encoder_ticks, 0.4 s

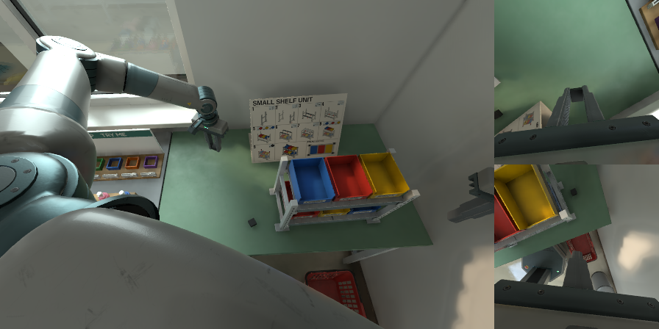R joints 83 65 -92 119 -97 84 -126, 505 -361 348, 0 1 -100, 0 -100 -1, 0. L joints 74 56 -111 97 -106 57 50, 539 400 137, 1 1 -100, -5 100 1, 27. Torso joints 939. Base. Head 27 58. Camera 117 31 870, 47 24 -85, 45 -89 0
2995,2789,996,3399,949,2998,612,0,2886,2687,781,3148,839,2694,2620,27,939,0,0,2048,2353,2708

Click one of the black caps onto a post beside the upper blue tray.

2994,2789,996,3400,949,2998,612,0,2971,2624,778,3281,841,2788,2559,17,940,0,0,2048,2352,2708
